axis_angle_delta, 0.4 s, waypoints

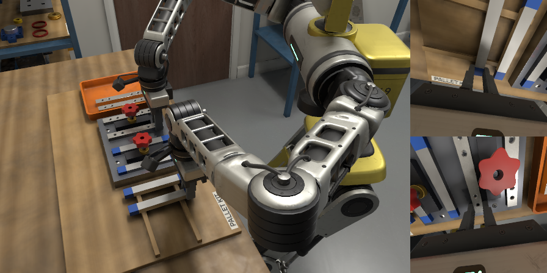R 446 -25 902, 0 0 -100, 34 -94 0, 19. L 361 203 892, -1 0 -100, 34 -94 0, 19. Base. Camera 340 728 1520, -2 -75 -67, -100 3 0

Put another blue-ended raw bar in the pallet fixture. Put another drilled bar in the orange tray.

right position: -0.1 0.2 6.8; rotation: 0.45 -0.79 0.41 0.2; gripper: 0.0
left position: 0.6 -1.4 5.4; rotation: -0.80 -0.60 0.07 0.7; gripper: 0.0
base: 0.0 0.0 0.0
